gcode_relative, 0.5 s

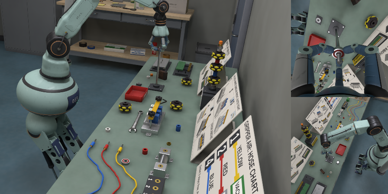R 483 270 238, 9 1 -100, 99 -4 9, 25, tips 0 -23 132, 18 8 132, -17 9 132. Base. Camera 741 -1496 755, -16 89 -42, 97 21 8

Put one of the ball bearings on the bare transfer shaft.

G91 G1 X0.7 Y-1.0 Z-25.9 A-1.8 B-20.5 C0.3 S9.5
M100 (thumb) 0.0 -0.7 1.2
M100 (index) -0.7 1.0 -0.1
M100 (middle) -1.2 -0.9 -0.3
